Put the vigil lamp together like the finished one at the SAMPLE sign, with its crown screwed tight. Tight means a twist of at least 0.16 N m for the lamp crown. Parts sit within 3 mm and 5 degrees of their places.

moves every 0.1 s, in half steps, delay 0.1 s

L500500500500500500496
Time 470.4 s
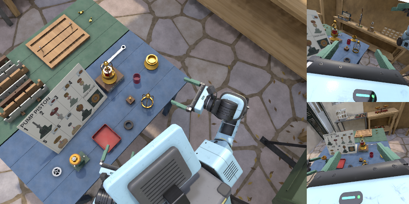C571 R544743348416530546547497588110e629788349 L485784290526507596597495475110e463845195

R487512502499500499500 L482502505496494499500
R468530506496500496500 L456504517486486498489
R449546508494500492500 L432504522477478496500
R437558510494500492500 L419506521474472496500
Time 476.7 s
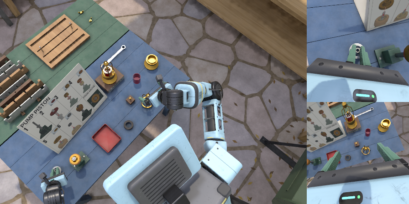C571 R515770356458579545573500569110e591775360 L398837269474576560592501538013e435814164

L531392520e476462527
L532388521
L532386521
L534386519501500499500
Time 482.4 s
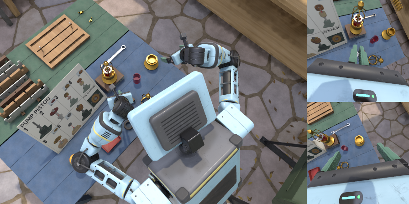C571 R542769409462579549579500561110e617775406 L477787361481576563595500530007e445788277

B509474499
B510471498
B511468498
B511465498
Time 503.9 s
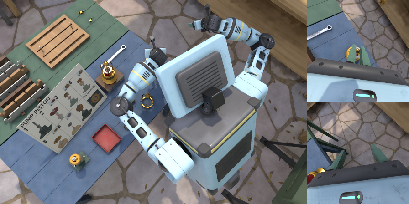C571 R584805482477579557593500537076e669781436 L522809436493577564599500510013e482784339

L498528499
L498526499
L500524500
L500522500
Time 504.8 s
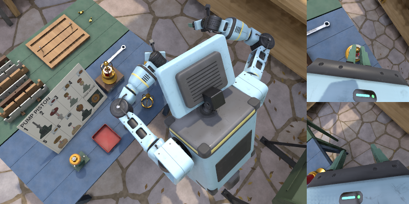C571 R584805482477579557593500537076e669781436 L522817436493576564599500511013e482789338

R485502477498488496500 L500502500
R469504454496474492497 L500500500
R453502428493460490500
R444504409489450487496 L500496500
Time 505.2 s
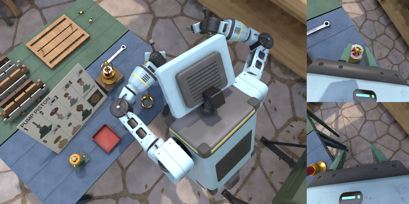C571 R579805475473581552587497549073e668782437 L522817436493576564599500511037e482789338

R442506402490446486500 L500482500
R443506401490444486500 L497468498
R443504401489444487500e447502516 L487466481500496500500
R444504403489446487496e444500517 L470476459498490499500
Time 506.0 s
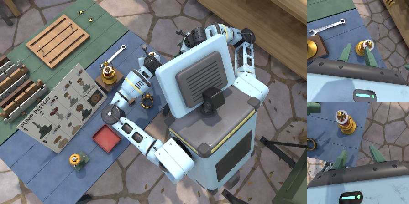C571 R553807431464593510522497598067e645784444 L509807420485577562597500523040e473785329

R445504397499444484500 L424488397498474499500e451496414
R444504399506444485500 L423494394498474499500
R443504398508446486500 L423498394497474500500
R444504399508448486496 L423502394496474499500
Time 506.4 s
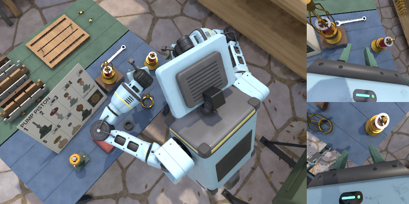C571 R541808409475597498478497598063e621784444 L492805398474577558591499541040e462784310

R448504404509446487500e394462469 L423500394497472498500
R452504409509444487500e401454464 L423502394498472499503
R452502409508444486500e403454453 L423502394498474499500e487490388
R450502408509444484497e401456442 L425500395498476499500
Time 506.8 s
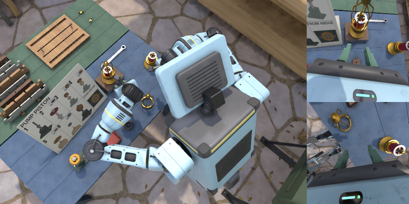C571 R529809389487599496441496580059e597777438 L475805376464578551581499559043e456784288

R449500412509448487500e407464434 L431498404498478499500
R456504420506454487500e420482436 L440504416498480499500
R467502442504466491500e444476448 L455500439497486500500
R478502462503478495500e468470465 L472500460497490500500
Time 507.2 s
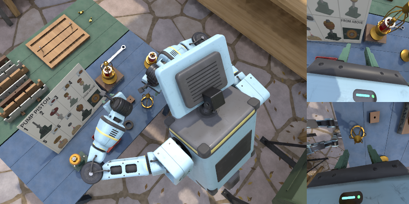C571 R519810370499600499415500553056e577770424 L461805356457579544570499571043e456782265

R488498482503488500500e487478484 L487498481500494500500
R497502493500496500500e496494495
R500500500
hold
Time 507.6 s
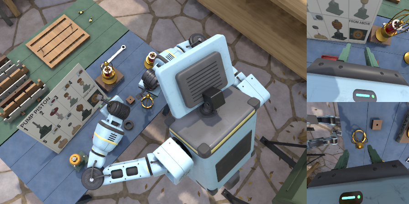C571 R517810367500600500411500546056e572765419 L458805352455579542568499573043e457781259

hold
hold
R498518503
R494538505497500500493
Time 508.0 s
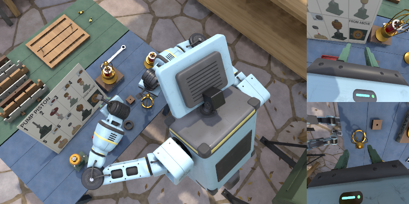C571 R517810367500600500411500546056e572765419 L458805352455579542568500573043e457781259

R495542504
R498538503500500500491
R498532503
R498526503
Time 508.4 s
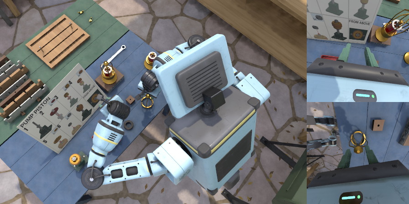C571 R516819368500600499411501546044e572770420 L458805352455579542568500573043e457781259

R499516502
hold
hold
R500498500500498500473
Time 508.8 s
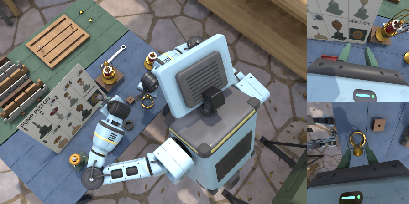C571 R516822368500600499411501546044e572772420 L458805352455579542568500573043e457781259

hold
R500500500
hold
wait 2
R499478504500496500500
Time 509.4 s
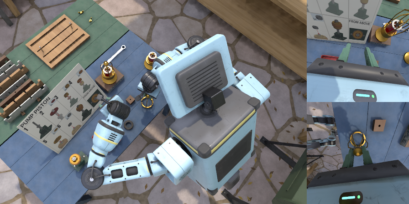C571 R516822368500600499411500545025e572772420 L458805352455579542568500573043e457781259

R500452510500488500500
R501426526500470500500
R504406540500454500500
R505394548500444500500e526426511 L500500500e500500500
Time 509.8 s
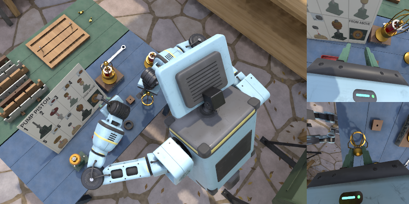C571 R516812371500600499406501535025e574768421 L458805352455579542568500573043e457781259

R504392550500440500500e533408506
R504400550502440501500e530420502
R503408554502442501500e534426500
R505418565500442500500e539430501
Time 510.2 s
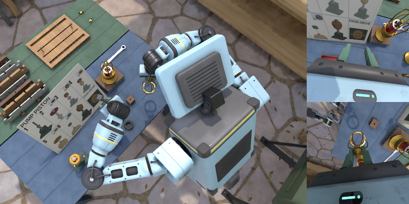C571 R517790381500600499400500492025e580751423 L458805352455579542568500573043e457781259

R507436576501442498500e537452504
R508456596502442501500e538468512
R507480611502442501500e535494523
R508500616502442501500e534502524
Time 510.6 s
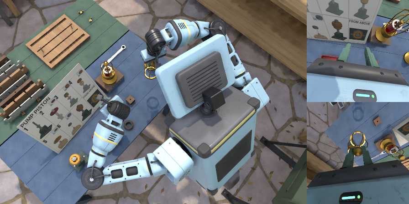C571 R518776398500600499413500450025e588740424 L458805352455579542568500573043e457781259

R508514613501442498500e527510521
R508522606501446498500e521522522
R508530592503452500500e517526522
R506526568502464501500e511518515
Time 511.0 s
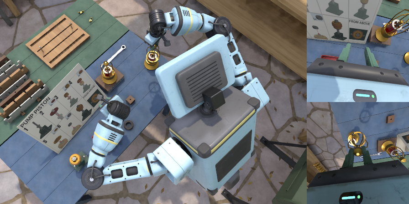C571 R520778423500600499441500419025e594742429 L458805352455579542568500573043e457781259

R503516544500476500500
R501508523500486500500
hold
R500500500502500501500
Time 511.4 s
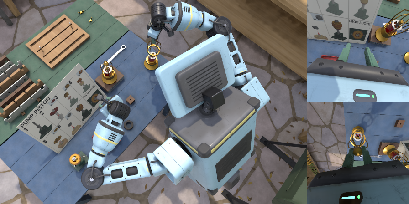C571 R522782434500600499459500409025e596746431 L458805352455579542568500573043e457781259

hold
hold
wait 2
R498498499
hold
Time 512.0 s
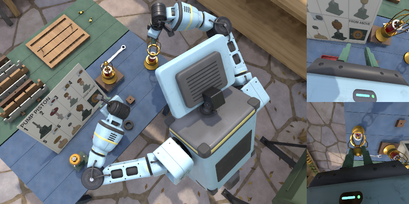C571 R522782434500600500459500409025e596746432 L458805352455579542568500573043e457781259

R500498497
hold
hold
hold
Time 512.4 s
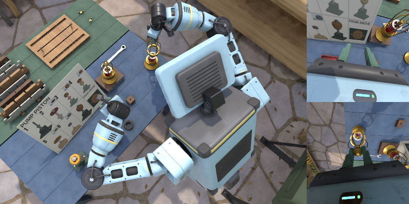C571 R521782434500600500459500409025e596746431 L458805352455579542568500573043e457781259

R498516503498500499500
R497536505497500498500
R499550504
R500552503
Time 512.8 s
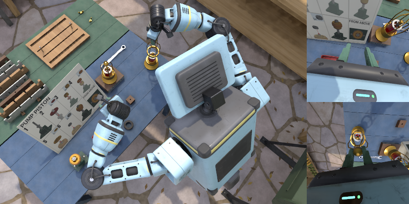C571 R521787434501600499459499409025e596748432 L458805352455579542568500573043e457781259

R500554500
R500556500
R500552500
R500540500
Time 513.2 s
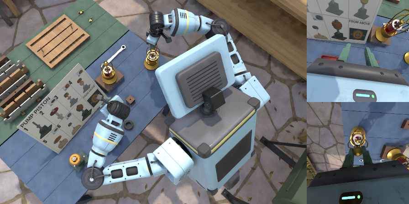C571 R521799434501600499459499409025e597754435 L458805352455579542568500573043e457781259

R500522500
hold
hold
hold
R500504497499500502500
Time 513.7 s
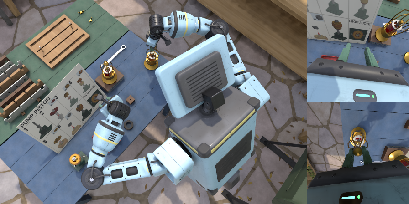C571 R521803434501600499459499409025e597757436 L458805352455579542568500573043e457781259

R498508496
R500510497
R501510498
R500510500
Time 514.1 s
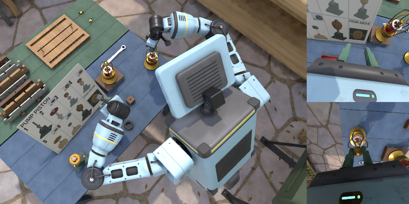C571 R521805434500600498459498409025e597758436 L458805352455579542568500573043e457781259

R500508500
hold
hold
R502506501498546499500
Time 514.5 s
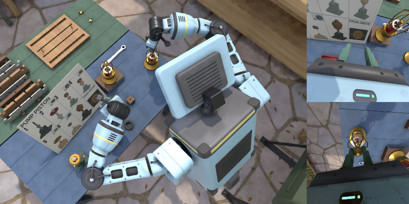C571 R521806434500600499459499409025e597758436 L458805352455579542568500573043e457781259

R502506501498592499500e503494500
R502506501498610499500
R502506501498612499500
R502506501498612499500e501490498
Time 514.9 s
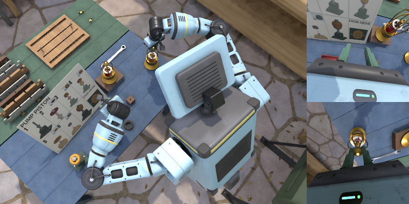C571 R521806434500600499418499443025e598757436 L458805352455579542568500573043e457781259

R502506501498612499500
R502506501498612499500
R502506501497612498500
R502504501497612498500e498486496
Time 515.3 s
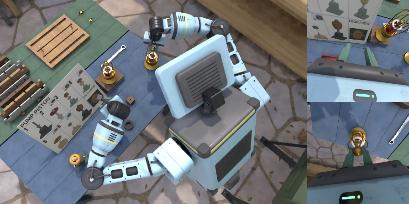C571 R521806434499600499403500523025e598754435 L458805352455579542568500573043e457781259

R502504501498612499500
R502504501500612497500
R502504501500612497500
R502504501500612497500e499486494
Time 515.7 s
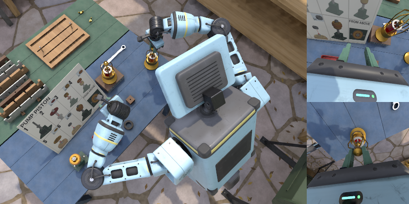C571 R521806434499600499452501588025e598752435 L458805352455579542568500573043e457781259

R502504501497610498500
R502504501497610498500
R502502501497612498500e497484493
R502502501497612498500
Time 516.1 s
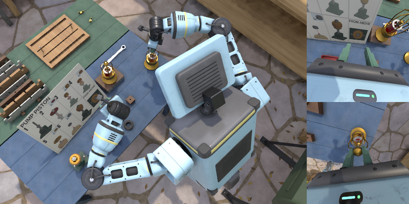C571 R521806434499600499533502594025e598749434 L458805352455579542568500573043e457781259

R502502501498610499500
R502502501498610499500
R502502501498610499500e496482492
R502502501498612499500
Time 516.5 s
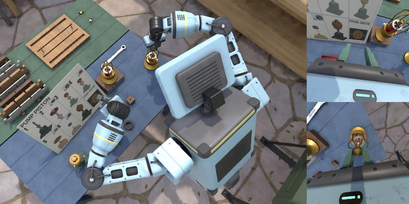C571 R521806434499600499592501538025e598745432 L458805352455579542568500573043e457781259

R502502501497612498500
R500500500498610496500
R502500501500602497500e493478485
R502500501500564497500
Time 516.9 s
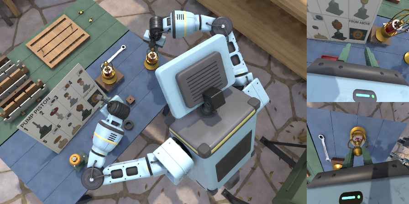C571 R521806434500600498590500457025e597742430 L458805352455579542568500573043e457780259

R502500501501522498515
R502500501500504500514
R500498500
hold
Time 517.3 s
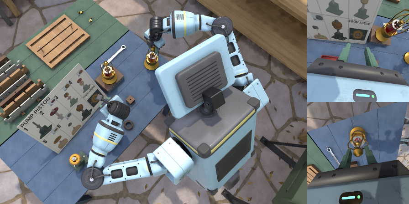C571 R521806434499600498574499433039e597739429 L458805352455579542568500573043e457781259

R498498499501492498500
R500500500500454500500
R500500500500412500500
R502500501500392500500
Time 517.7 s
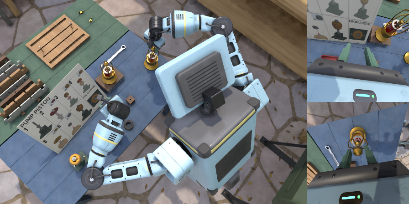C571 R521806434500600498583499444039e597740429 L458805352455579542568500573043e457781259

R500500500502390501500
R500502500500390503500
R500500500500388500500e503516507
R500500500500390500500
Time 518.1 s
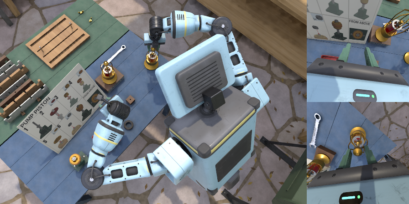C571 R521806434500600498597501523039e598745432 L458805352455579542568500573043e457781259

R498500499502390501500
R500502500500390503500
R500502500500388503500e501510506
R502500501500390500500
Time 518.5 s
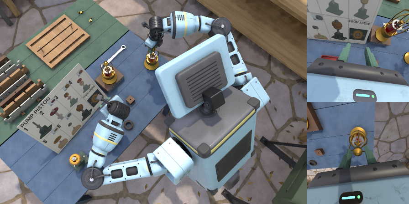C571 R521806434500600498548502588039e598749433 L458805352455579542568500573043e457781259

R500500500502388501500
R500502500500390503500
R500500500500390500500
R500500500500388500500
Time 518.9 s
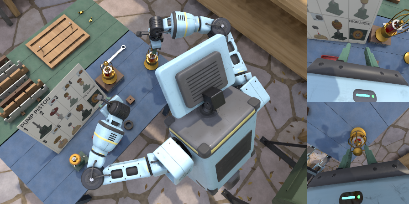C571 R521806434499600498467501594039e598751435 L458805352455579542568500573043e457780259

R498500499502388501500e499508502
R500500500500390503500
R500500500499390502500
R500500500500390500500
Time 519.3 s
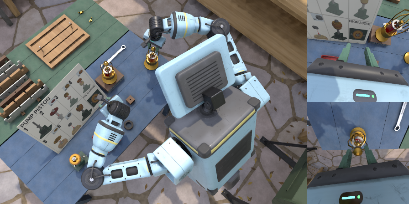C571 R521806434500600498408500539039e598754435 L458805352455579542568500573043e457780259

R500500500502390501500
R500500500502390501500e497504500
R500502500500390500500
R500500500500388500500
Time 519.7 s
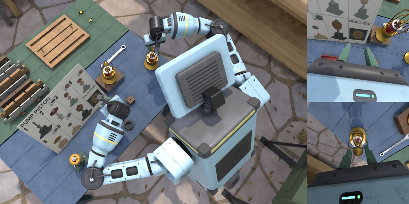C571 R521806434500600498409499457039e598756436 L458805352455579542568500573043e457780259

R500500500500396503500
R500500500500436503500
R500500500500476500500
hold
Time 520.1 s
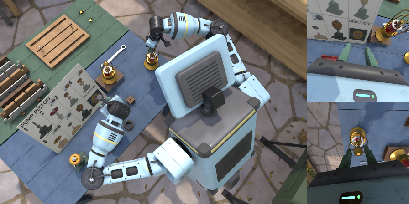C571 R521806434499600498457498410039e598758436 L458805352455579542568500573043e457780259

hold
R501500498501502498491
R500500497504502498477
hold
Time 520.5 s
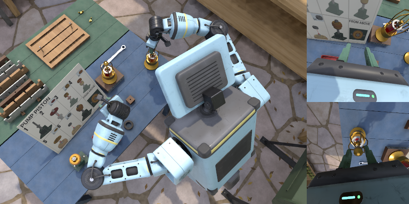C571 R521806434500600498459499409037e597758436 L458805352455579542568500573043e457780259

hold
R500502500
R500502500500508500500
R500502500500546500500
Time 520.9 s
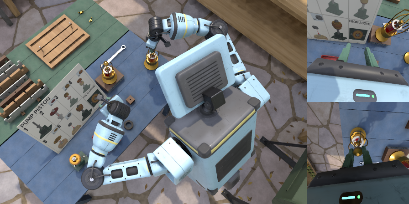C571 R521806434501600499459500409025e597758436 L458805352455579542568500573043e457780259

R500502500500588500500e500486497
R500502500500606500500
R500502500500610500500
R500502500500610500500
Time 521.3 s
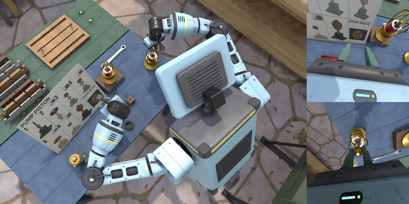C571 R521806434501600499417500444025e597756435 L458805352455579542568500573043e457780259

R500502500501610498500
R500502500501612498500e499484494
R500502500501612498500
R500502500501610498500
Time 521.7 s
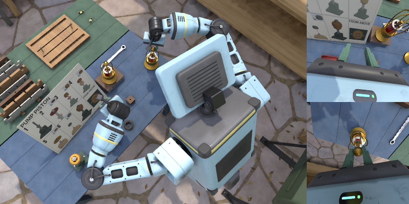C571 R521806434501600499403501524025e597754435 L458805352455579542568500573043e457780259

R502502501500610500500
R502502501500610500500
R500502500501612498500
R501502498501612498500e500480493
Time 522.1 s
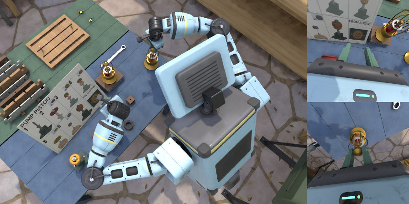C571 R521806434501600499452501588025e597752434 L458805352455579542568500573043e457781259

R501502498500612500500
R501502498500610500500
R501502498501610498500
R501502498501610498500
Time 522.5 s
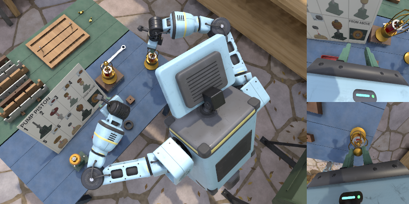C571 R521806434500600499534501594025e597749433 L458805352455579542568500573043e457780259

R501502498501612498500
R501502498501610498500e500480490
R501502498501610498500
R501502498501610498500
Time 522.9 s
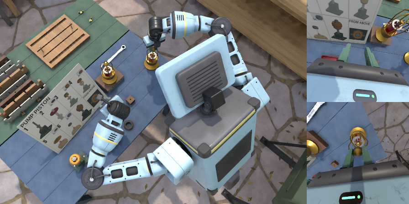C571 R521806434500600499593500538025e597746432 L458805352455579542568500573043e457781259

R501502498501610498500
R500502497501610498500
R500502497500604500500e496478488
R500502497500564500500
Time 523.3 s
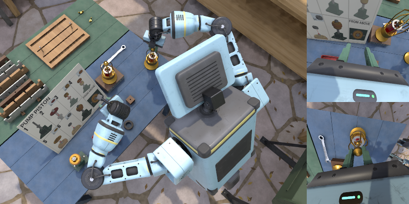C571 R521806434501600499590499457025e597742430 L458805352455579542568500573043e457781259

R500502497501524498515
R500500497500504500514
R500498500
hold
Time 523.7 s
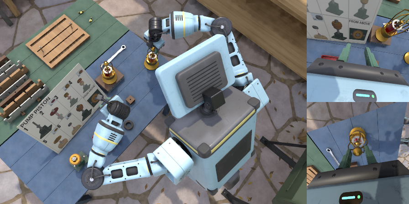C571 R521807433501600499574499432039e596740429 L458805352455579542568500573043e457781259

R500500503500492500500
R499500502500452500500
R500500500500412500500
R500500500500394500500
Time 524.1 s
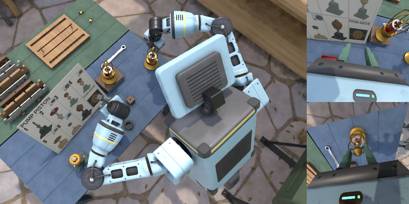C571 R521807434501600499583499445039e597741430 L458805352455579542568500573043e457781259

R500500500500388500500
R500500500500388500500
R500500500500390500500
R500500500500390500500e499510504
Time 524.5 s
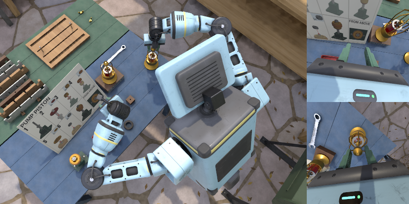C571 R521806434501600499597500523039e597745432 L458805352455579542568500573043e457781259

R500500500500390500500
R500500500500390500500
R500502500500390500500
R500500500500388500500
